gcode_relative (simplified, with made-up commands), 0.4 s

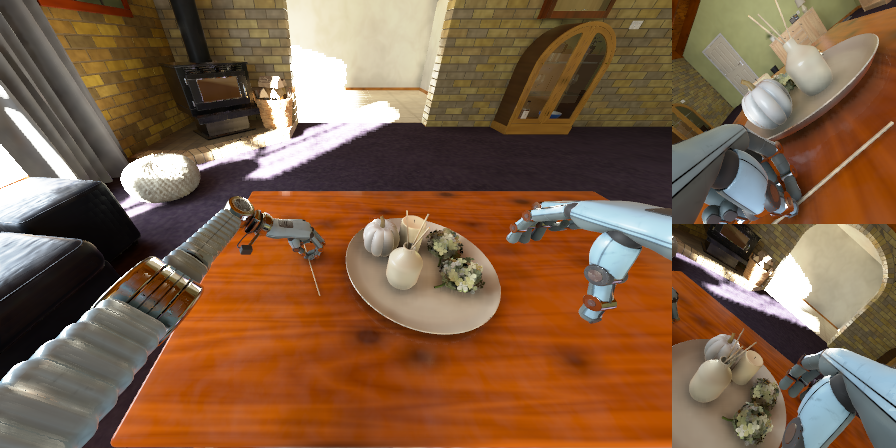R 518 -301 283, 0 0 -100, 100 0 0, 108, tips 16 23 126, 25 155 127, 7 155 127, -11 156 122, -28 156 103. L 796 84 16, 2 -5 -100, -26 97 -5, 0, tips 16 -80 125, 25 -92 127, 6 -92 127, -9 -63 67, -20 -61 59. Camera 310 0 526, 78 0 -63, 0 -100 0

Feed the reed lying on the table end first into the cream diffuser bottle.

T2 G91 G1 X-0.2 Y-0.1 Z7.8 A0.0 B0.0 C0.0 S10.9
T2 M100 (thumb) -0.9 4.8 0.8
T2 M100 (index) 0.7 -12.2 0.6
T2 M100 (middle) 0.2 -11.9 1.6
T2 M100 (ring) -0.5 0.7 4.9
T2 M100 (little) -1.0 -0.1 3.0
